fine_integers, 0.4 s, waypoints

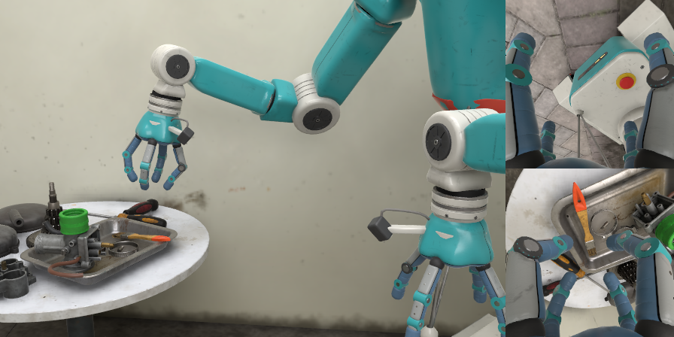R 392 -589 135, 20 -11 -97, 68 -70 22, 50, tips 0 -32 123, 32 0 123, 0 32 123, -31 0 123. L 288 -40 67, 0 1 -100, 0 -100 -1, 126, tips 0 73 123, 73 0 123, 0 -73 123, -73 0 123. Camera 831 262 396, -60 -76 -25, -78 62 0
39216,-58932,13501,27375,11156,2115,4984,0,-3165,12302,3168,0,12291,0,3159,12323,-3140,0,12320,28758,-3996,6699,-31362,-19,25,12610,0,7273,12311,7281,0,12307,0,-7280,12308,-7280,0,12308

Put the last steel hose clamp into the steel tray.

39064,-58735,13660,27406,11176,2108,4984,0,-3174,12301,3182,0,12285,0,3174,12318,-3155,0,12314,28761,-3990,6700,-31410,-12,5,12610,0,7273,12311,7281,0,12307,0,-7280,12308,-7280,0,12308
